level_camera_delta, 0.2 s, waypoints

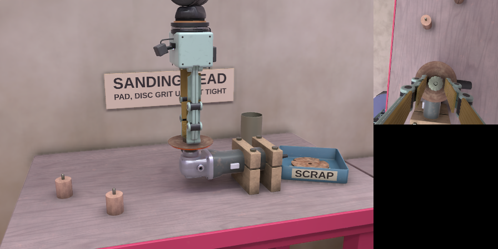R 7 272 912, 0 100 0, -23 0 97, 48. Camera 437, 0 27 96, 100 1 0

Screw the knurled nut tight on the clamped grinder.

R500500500500459500500
